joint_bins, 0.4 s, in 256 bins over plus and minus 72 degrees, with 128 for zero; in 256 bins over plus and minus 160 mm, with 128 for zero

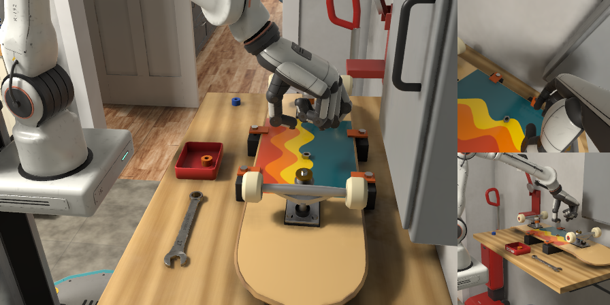R joints 12 5 109 8 36 -32, 643 -68 143, 0 4 -100, 100 -2 0, 20, tips 24 37 155, 24 96 157, 9 62 105, -14 57 94, -30 56 85. Torso joints 492. Base. Camera 647 -902 573, -16 85 -50, 99 16 -4

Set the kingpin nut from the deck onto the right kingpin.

118 130 135 117 114 150 38 128 128 128 128 128 128 128 128 128 128 128 128 128 128 128 128 128 128 128
